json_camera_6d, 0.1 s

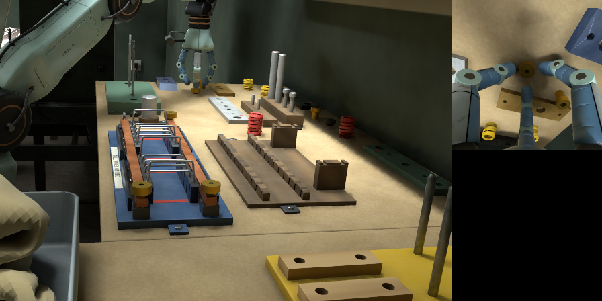R -84 -195 1521, -7 95 29, -6 -30 95, 36, tips 0 -26 146, 23 13 146, -23 13 147. Base. Camera 304, 7 -95 -30
{"arm": {"position": [-0.084, -0.195, 1.521], "rotation": [-0.996, -0.048, -0.076, -0.059, -0.296, 0.953], "gripper": 0.036, "thumb": [0.000, -0.026, 0.146], "index": [0.023, 0.013, 0.146], "middle": [-0.023, 0.013, 0.147]}, "base": [0.000, 0.000, 0.000]}

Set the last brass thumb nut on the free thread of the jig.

{"arm": {"position": [-0.085, -0.190, 1.523], "rotation": [-0.996, -0.048, -0.074, -0.056, -0.297, 0.953], "gripper": 0.036, "thumb": [0.000, -0.025, 0.146], "index": [0.023, 0.013, 0.146], "middle": [-0.022, 0.013, 0.147]}, "base": [0.000, 0.000, 0.000]}
